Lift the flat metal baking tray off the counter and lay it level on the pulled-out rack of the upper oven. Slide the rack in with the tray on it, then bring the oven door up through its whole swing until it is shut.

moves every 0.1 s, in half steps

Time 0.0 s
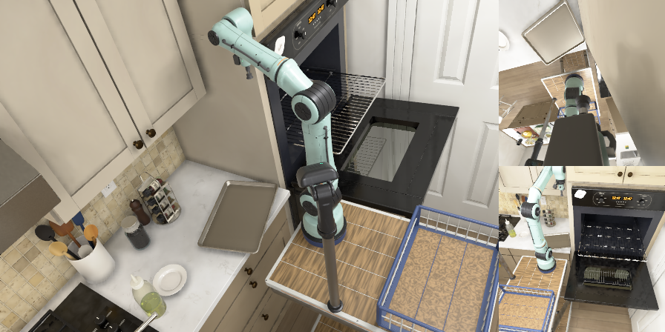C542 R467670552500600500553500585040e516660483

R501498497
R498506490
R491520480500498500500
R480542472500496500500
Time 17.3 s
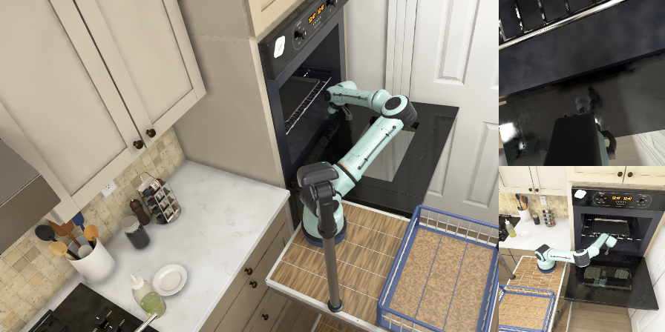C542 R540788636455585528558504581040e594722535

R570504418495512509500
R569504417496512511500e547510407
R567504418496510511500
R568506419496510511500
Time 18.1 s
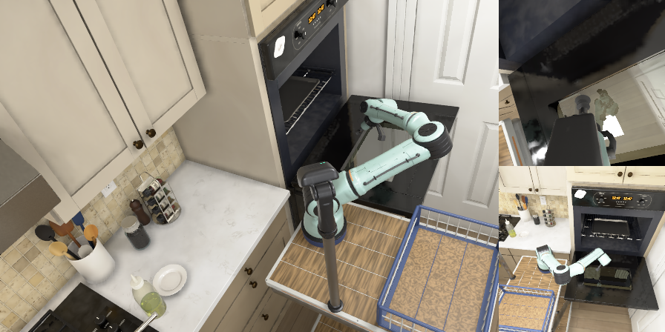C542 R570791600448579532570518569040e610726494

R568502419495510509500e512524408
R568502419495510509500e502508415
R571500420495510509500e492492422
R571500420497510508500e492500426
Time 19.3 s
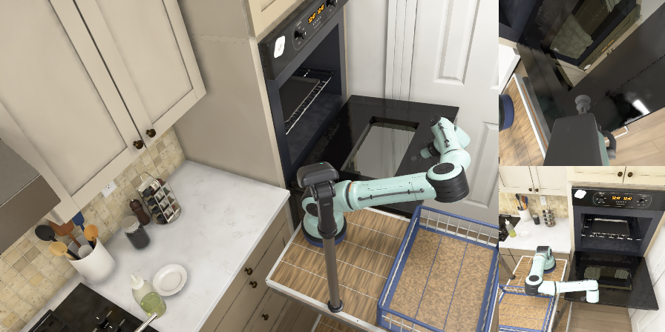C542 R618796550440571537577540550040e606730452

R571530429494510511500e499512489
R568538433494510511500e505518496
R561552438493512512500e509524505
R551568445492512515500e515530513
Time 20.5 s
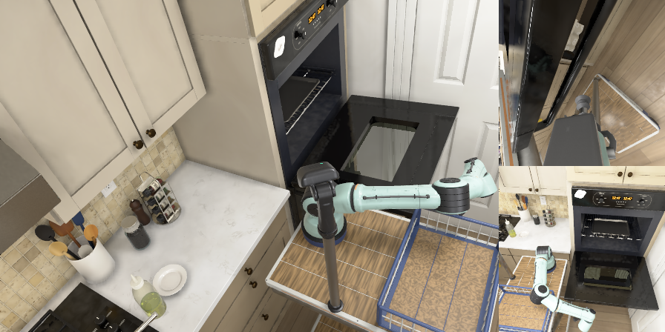C542 R634834530433561542574560530040e612749456

R496502502
hold
hold
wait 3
R496498497
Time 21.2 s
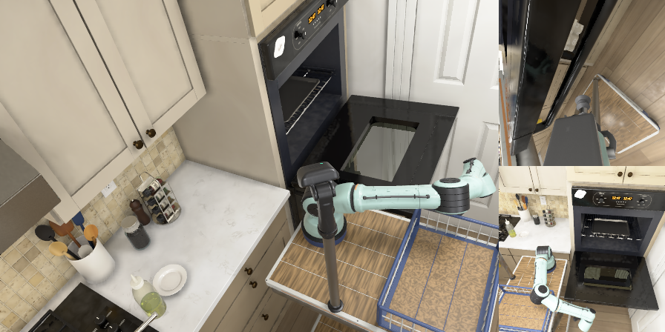C542 R634834531433562542574560530040e612749456

hold
R499500498
hold
hold
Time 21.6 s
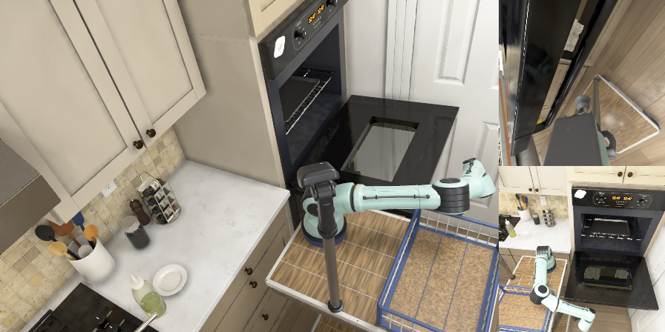C542 R634834531433562542574560530040e612749456

R489506505
R477516513
R468526517
R463534520
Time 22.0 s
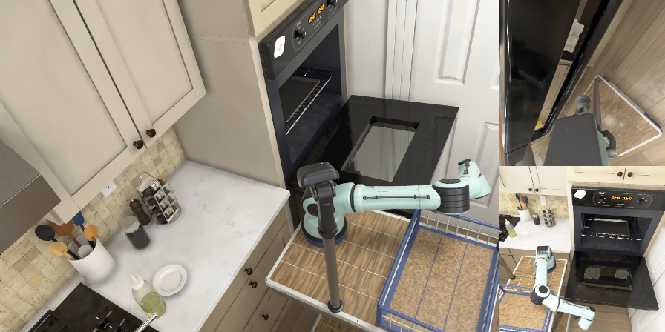C542 R630838533433561542574560530040e613751456

R466538521
R469538519
R472526515
R475512512
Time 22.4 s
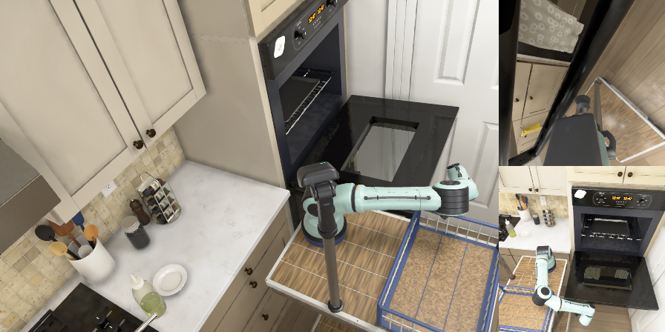C542 R622846538433561542574560530040e613754458

R482496509
R489482505
R496464502
R499450498499500498500e493456499
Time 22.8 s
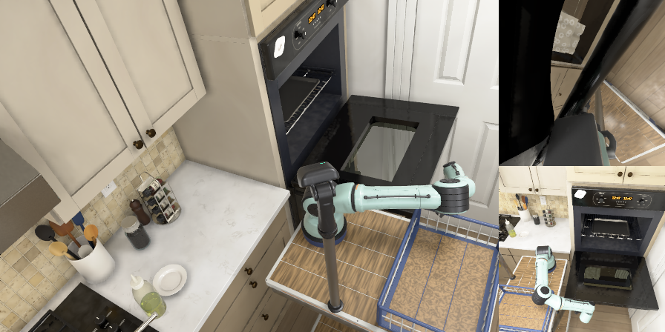C542 R620843539433562542574560530040e613752458

R499428498
R497410499498500496500
R495396503
R489388505499500498500
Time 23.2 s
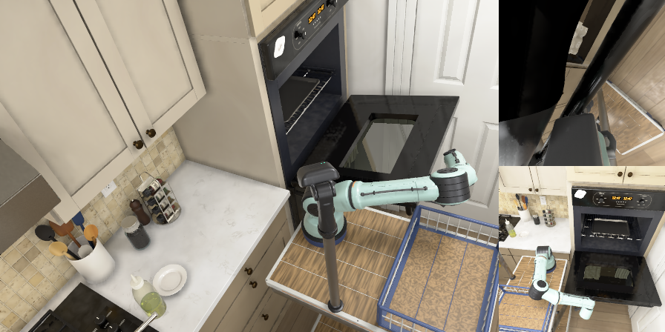C542 R621825539436565540576558528040e610736456

R484386508
R479386512501498502500e471426498
R474388515501498502500e468426502
R470390516501498502500e465432501
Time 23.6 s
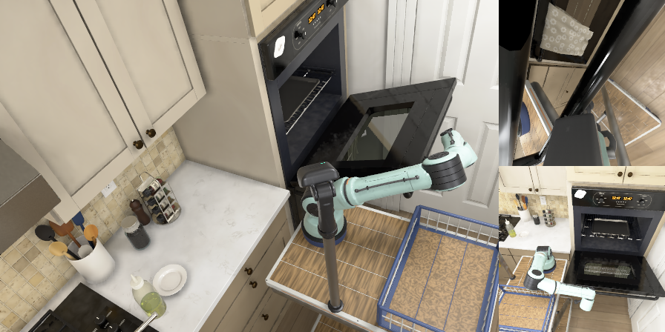C542 R617802541438568539578556527040e602718456

R467392520501498502500e463436502
R464394521501498502500e461436503
R458396524500498500500
R455398528499498498500
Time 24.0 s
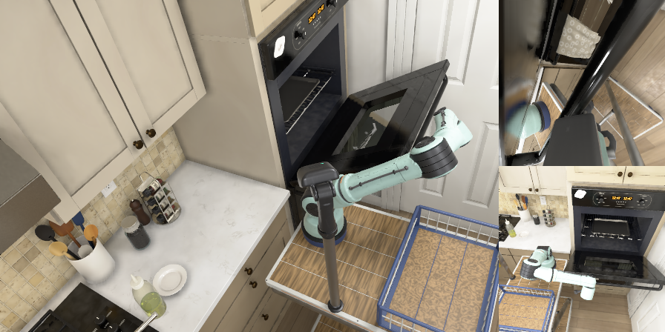C542 R611779545438568539579556527040e593703456

R450400530499498498500
R446402532499498498500
R445406533499500498500
R442410536498500496500
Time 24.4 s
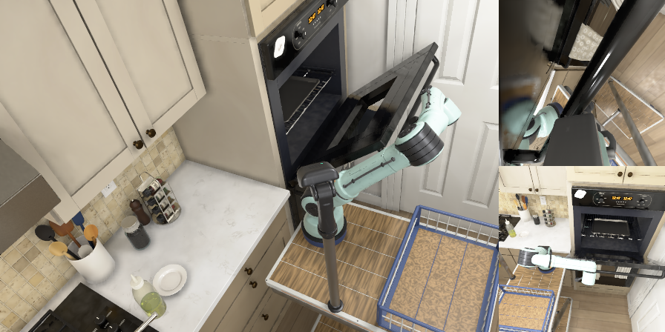C542 R602761550439570538580555526040e583691458

R436414539498498496500e444444526
R433416540499498498500
R429420542499498498500
R428422545498498496500
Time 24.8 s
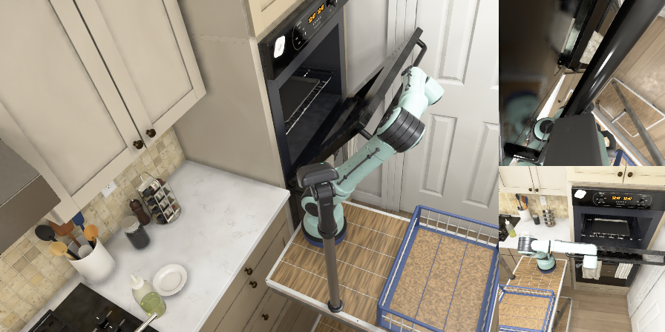C542 R587740560441572537581553525040e571680463

R425426547498500496500
R421430548498500496500
R419436549
R416440551499498498500e446468536
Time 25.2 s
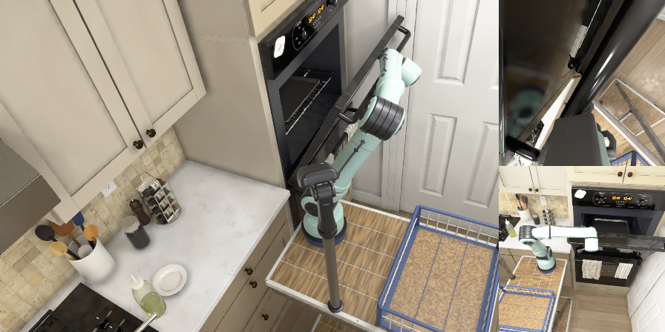C542 R571725569443574536583551524040e559671469

R415444553498498496500
R411448555
R411454555497500499500
R409460556496500497500
